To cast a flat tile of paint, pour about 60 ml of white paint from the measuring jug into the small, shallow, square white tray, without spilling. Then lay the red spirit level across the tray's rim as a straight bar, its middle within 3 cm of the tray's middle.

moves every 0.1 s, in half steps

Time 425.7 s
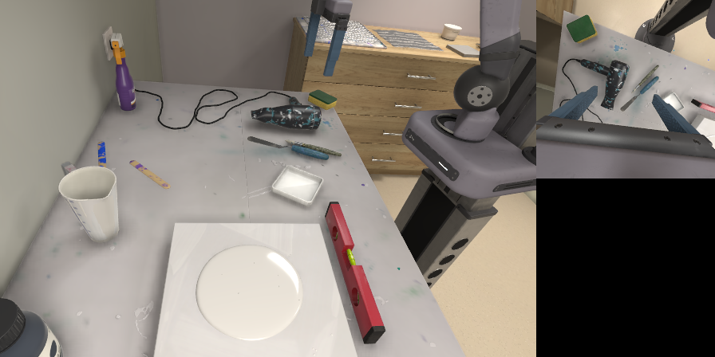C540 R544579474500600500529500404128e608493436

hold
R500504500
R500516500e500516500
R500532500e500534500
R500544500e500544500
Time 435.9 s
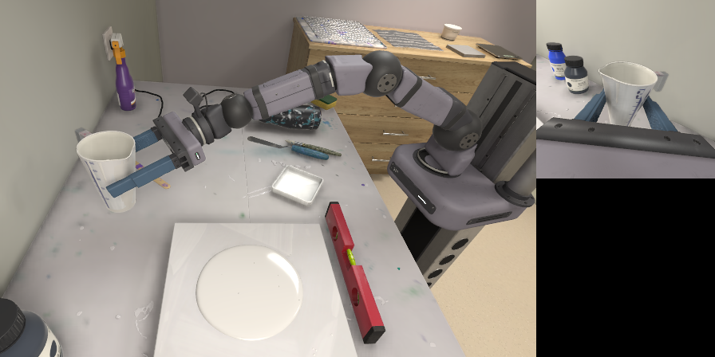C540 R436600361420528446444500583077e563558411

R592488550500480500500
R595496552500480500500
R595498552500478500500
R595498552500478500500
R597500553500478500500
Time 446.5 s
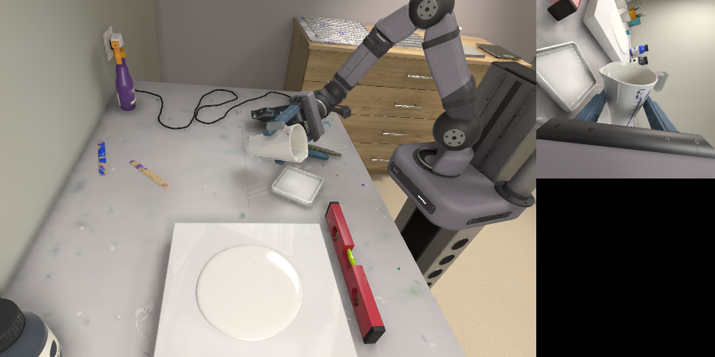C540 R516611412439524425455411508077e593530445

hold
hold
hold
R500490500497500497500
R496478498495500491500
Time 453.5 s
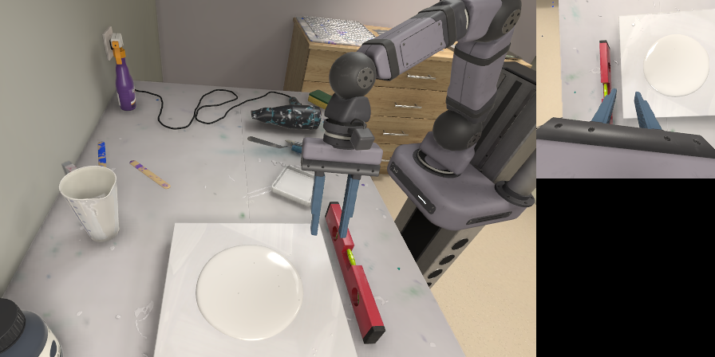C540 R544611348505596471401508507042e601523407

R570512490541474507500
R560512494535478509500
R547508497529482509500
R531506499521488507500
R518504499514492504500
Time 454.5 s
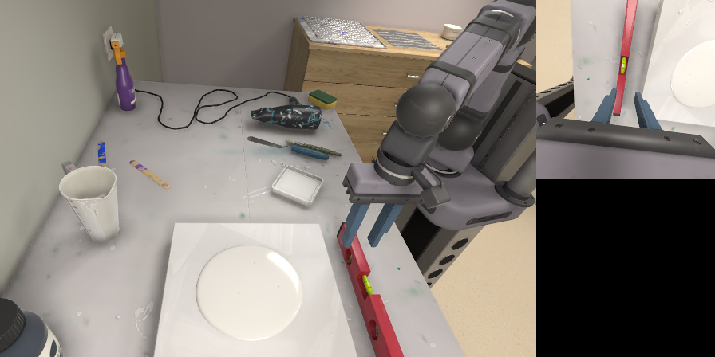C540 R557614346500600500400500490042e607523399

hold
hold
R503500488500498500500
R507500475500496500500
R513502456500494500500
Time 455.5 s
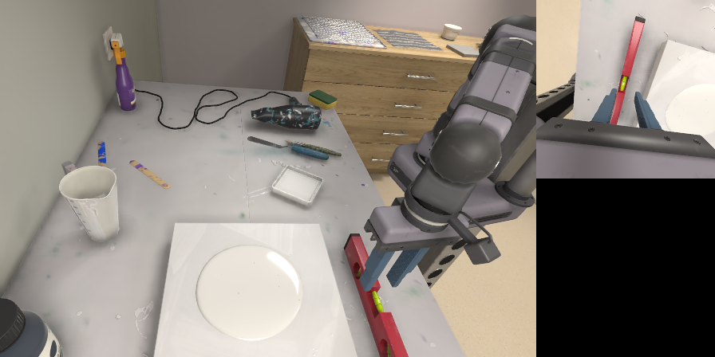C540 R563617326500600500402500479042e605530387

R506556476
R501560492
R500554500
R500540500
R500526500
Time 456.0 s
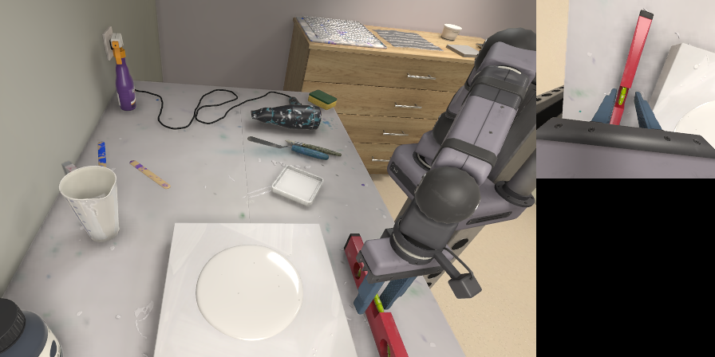C540 R563631324500600500402500478042e603534382

R500516500
hold
hold
hold
R500500500500500500460
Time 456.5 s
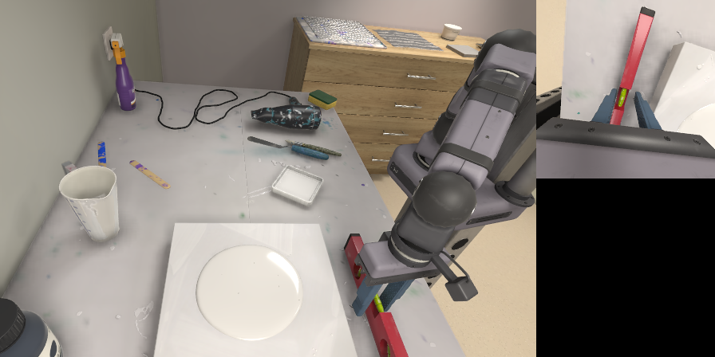C540 R563632324500600500402500478042e602534382

R500500500500500500460
R498500499499500502464
R498500499
hold
hold
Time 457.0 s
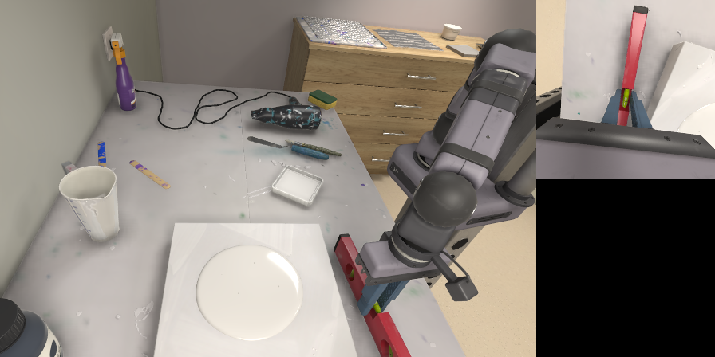C540 R563632324500600500402500479021e602534382

hold
R498492499
R500482500
R500460500500500500500
R498440504500498500500
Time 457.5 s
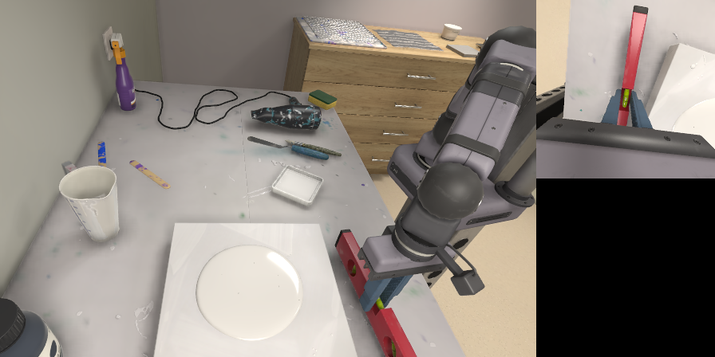C540 R563627324500600500402500478021e603533383

R493420521500494500500
R485414544500486500500
R475442574500478500500
R470480596500472500500
R466498605501468498500
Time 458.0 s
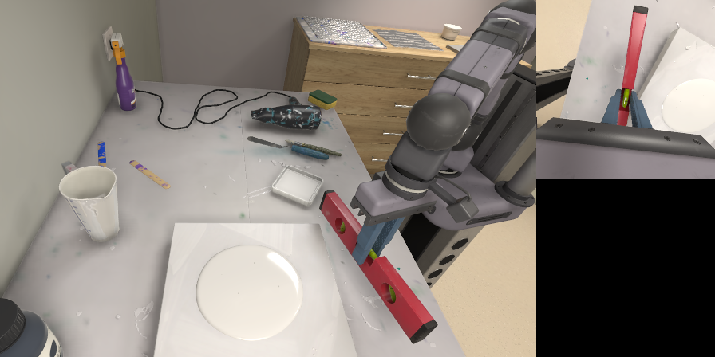C540 R557614341500600499408500460021e606526395

R465498607503468499500
R465496607502468501500
R465496607502468501500
R466496605500468500500
R466498605500466500500
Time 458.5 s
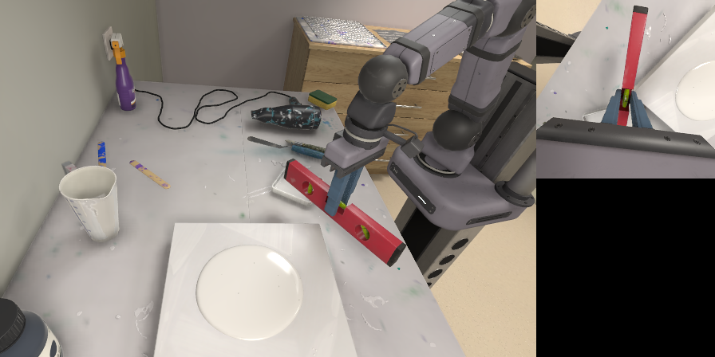C540 R548614370500600499425500434021e608521408

R466498605502466501500
R465498607502468501500
R463498606502468501500
R464502604502468501500
R469518593502470501500
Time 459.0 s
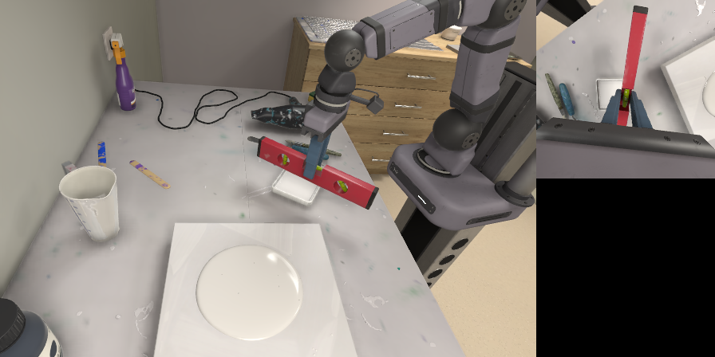C540 R539615398500600499448499414021e608519416

R475536579502476501500
R485540548502486501500
R493532521502494501500
R498516504
hold
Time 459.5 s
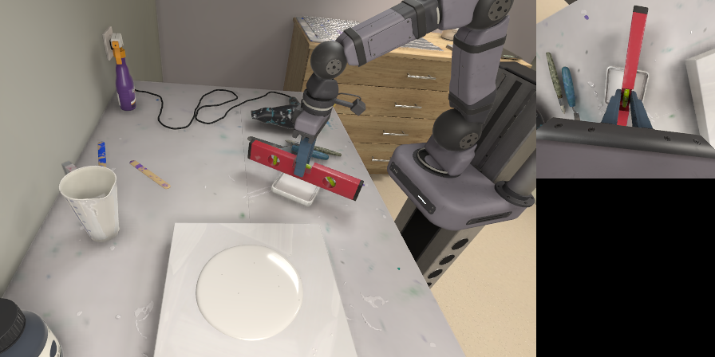C540 R536623407500600500457500410021e604521418

R501498498
hold
hold
R500502500
R500508500
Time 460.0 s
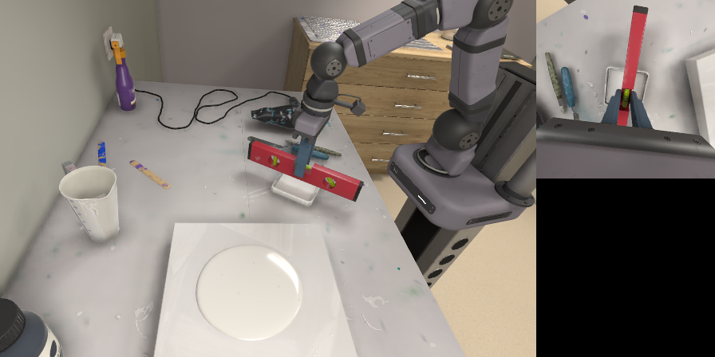C540 R536624407500600500457500410021e603521418

R499516502
R499520502
R502518501
R500512500
R500504500
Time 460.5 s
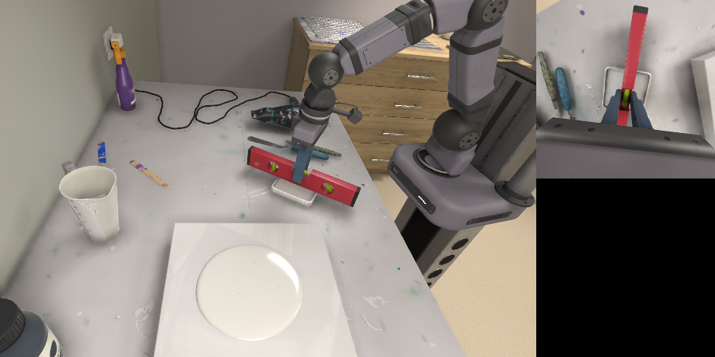C540 R536628407500600500457500410021e601522418

hold
hold
R500502500500498500539
hold
hold
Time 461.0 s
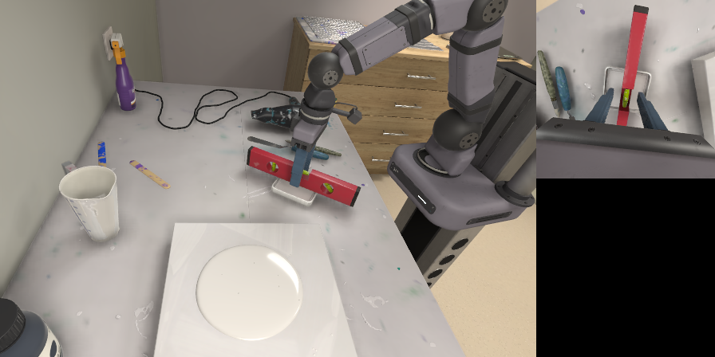C540 R536628407500600500457500410060e601522418

hold
R502494501
R500482500
R500462500
R500438500
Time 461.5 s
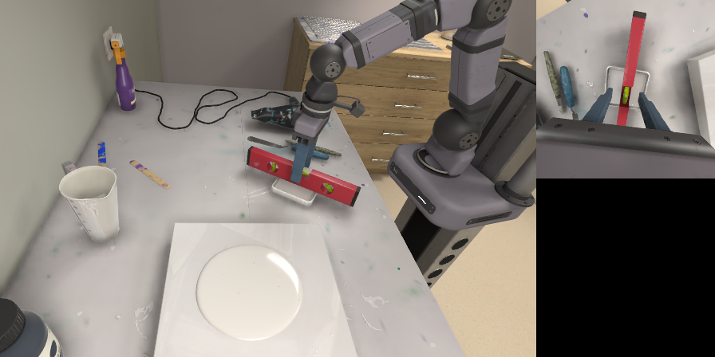C540 R536623407500600500457500410060e603521418

R500422500
R500418500
R500430500
R500452500
R500476500
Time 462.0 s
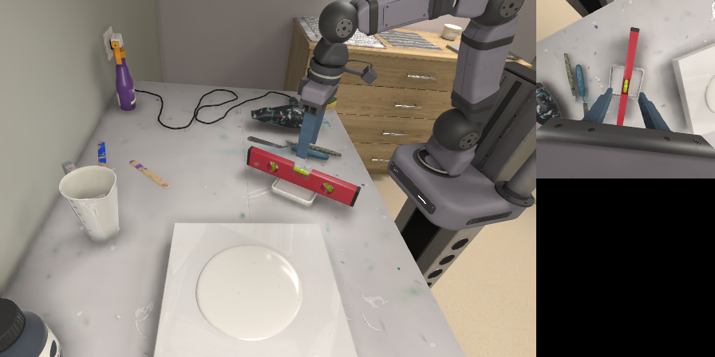C540 R536605407499600500457500410060e609519419

R500492500
hold
hold
hold
hold
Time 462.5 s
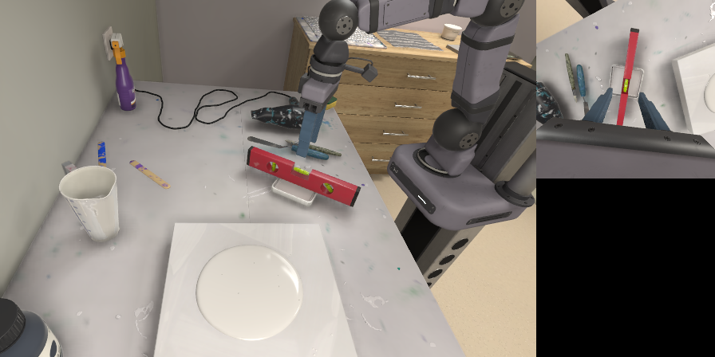C540 R536605407500600500457500410060e609519419

hold
hold
hold
hold
hold
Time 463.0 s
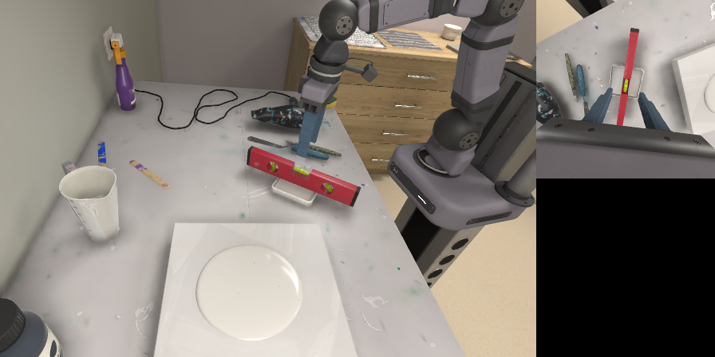C540 R536605407500600500457500410060e609519419

hold
hold
hold
hold
hold
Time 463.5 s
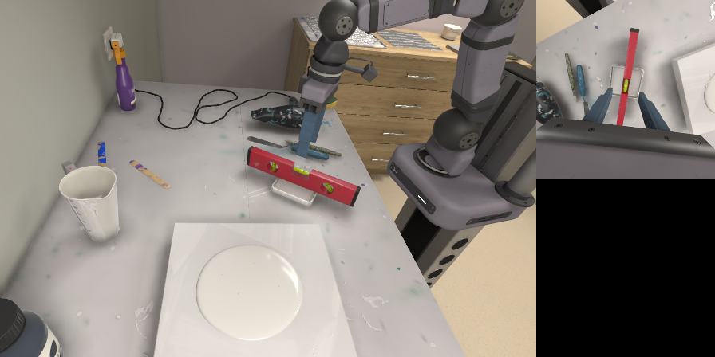C540 R536605407500600500457500410060e609519419

done
